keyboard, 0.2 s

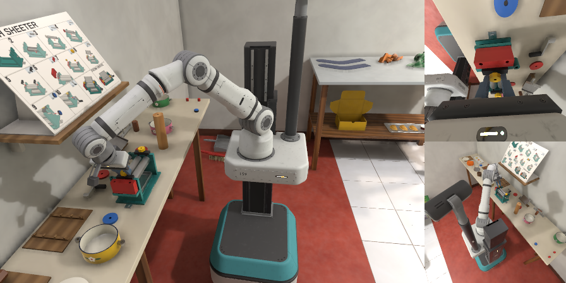R -338 576 805, 9 84 54, -99 0 17, 25. Base. Camera 713, -3 51 86, 100 6 0

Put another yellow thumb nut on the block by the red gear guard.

> f3 w1 x11
